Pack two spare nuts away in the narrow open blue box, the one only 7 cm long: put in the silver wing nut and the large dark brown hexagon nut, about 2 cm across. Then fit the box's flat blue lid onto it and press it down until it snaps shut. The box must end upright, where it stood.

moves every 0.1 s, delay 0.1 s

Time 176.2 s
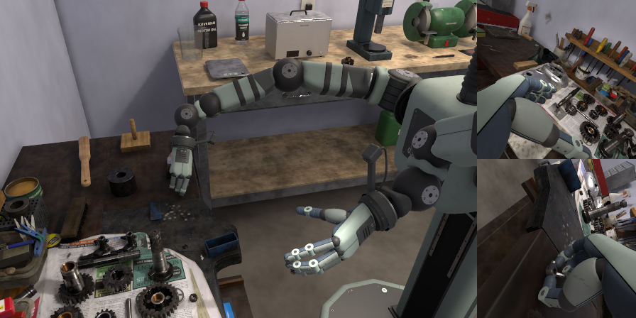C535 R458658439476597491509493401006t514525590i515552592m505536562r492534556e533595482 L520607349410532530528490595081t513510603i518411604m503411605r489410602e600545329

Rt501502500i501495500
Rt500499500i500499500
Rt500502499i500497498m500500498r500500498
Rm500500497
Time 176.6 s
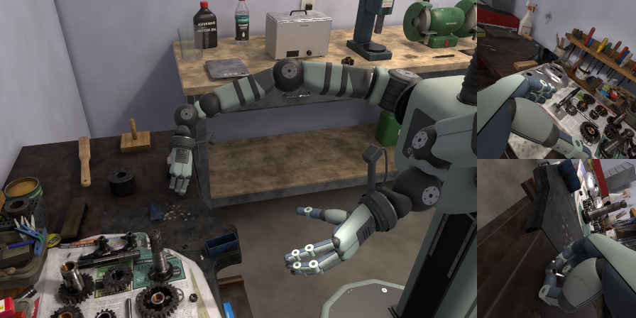C535 R458658438476597491509493401004t514526590i515549592m505536562r492534556e533595482 L520607349410532530528489595081t513510603i518411604m503411605r489410602e600545329

Rt501504499i501496499r500500497
R502501500m500500497
Rr500500498
hold
Rm500500497r500500498
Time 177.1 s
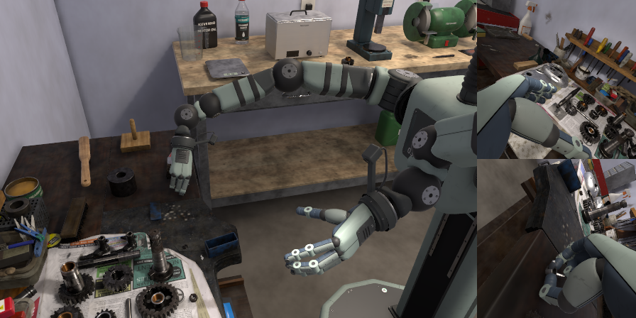C535 R458658439476597491509493401003t514527590i516548591m505537558r492534552e532595482 L520607349410532530528489595081t513510603i518411604m503411605r489410602e600545329

hold
hold
R505491495500499502500m500501498r500501498
R509480488499499504500
R516474477498500510500t500504499i500496498
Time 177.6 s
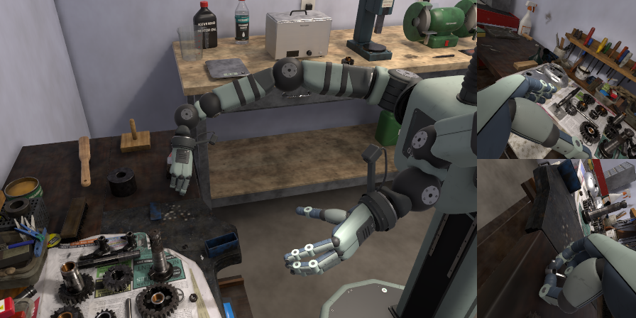C535 R459657438475597491510493401003t515527590i516548592m505537555r492534550e533593482 L520607349410532530528490595081t513510603i518411604m503411605r489410602e600545329

R523476467498499514500t500503499i500497498m500500501r500501500e511462509
R527479461499499513500i500497499m500499502r500500501e510469503
R527484458499499510500
R526488457499498506500m500500502r500500501
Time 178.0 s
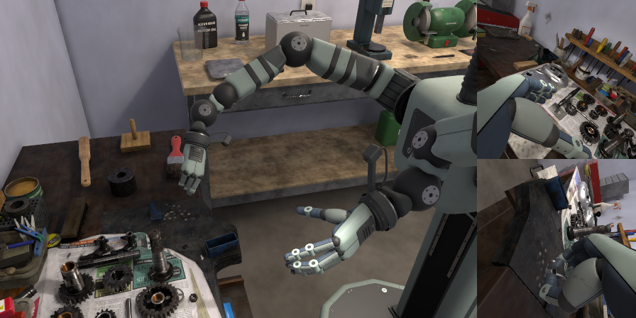C535 R466647424459591489512493401003t514527590i515548592m505537555r492535549e537577486 L520607349410532530528490595081t513510603i518411604m503411605r489410602e600545329

R525490457500498502500
R525491456501498497500
R525493456501497493500
R524496457501497489500
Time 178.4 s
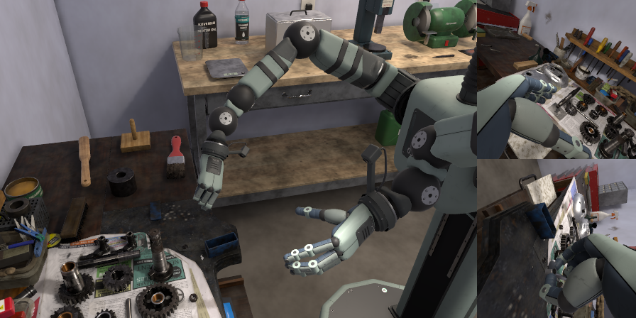C535 R477643405457589487515493401003t514527590i515548592m505537557r492535550e539570478 L520607349410532530528489595081t513510603i518411604m503411605r489410602e600545329

R522500461502497487500
R517504470502497489500
R511507481501498492500
R506505491500499495500
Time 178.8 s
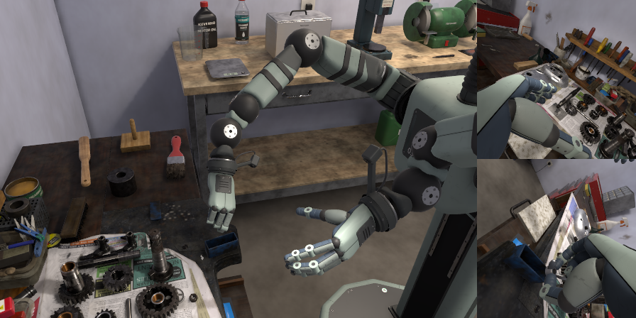C535 R486643388473595488518493402003t514527590i515548592m505537557r492535550e538572465 L520607348410532530528489595081t513510603i518411604m503411605r489410602e600545329

R503501498500500498500
hold
hold
hold
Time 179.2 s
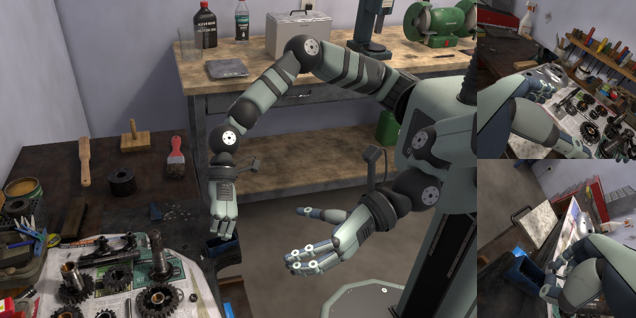C535 R488644385477597488519493402003t514527590i515548592m505537557r492535550e538574463 L520607349410532530528489595081t513510603i518411604m503411605r489410602e600545329

hold
R500500502
R499500502
hold
hold
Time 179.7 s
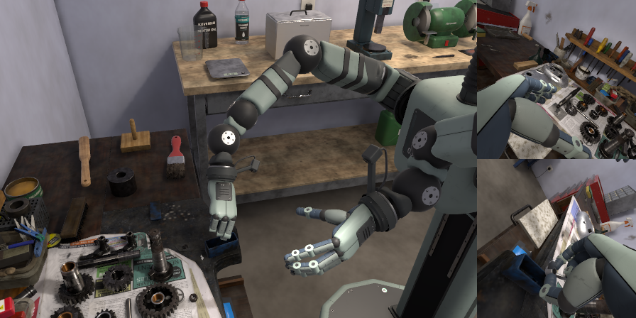C535 R487645386477597488519493402003t514527590i515548592m505537557r492535550e537574463 L520607349410532530528489595081t513510603i518411604m503411605r489410602e600545329

hold
R499504500500498501500
R497509499500495502500
R498511499500495501500
R499510500t500502499
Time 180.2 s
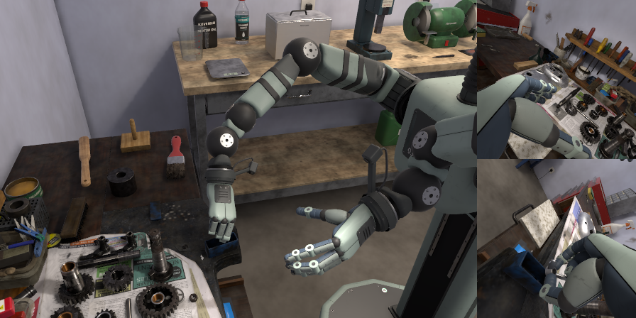C535 R486647385476596488522493403003t514527590i515548592m505537557r492535550e537576462 L520607349410532530528489595081t513510603i518411604m503411605r489410602e600545329

R500506501t500501500i500499500
Rt500499500i500501500
hold
Rt500499500i500501500
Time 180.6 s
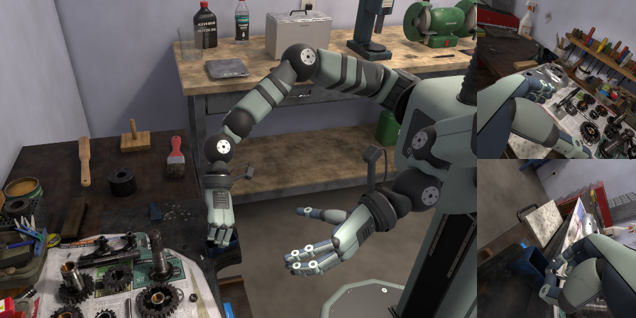C535 R486650385476596487524493403004t514526590i515549593m505537557r492535550e536579461 L520607349410532530528489595081t513510603i518411604m503411605r489410602e600545329

Rt500499500i500501500
Rt500497500i500503500
Rt500495500i499507499m500500502r500500502
Rt500497500i499506499m500500503r500499503
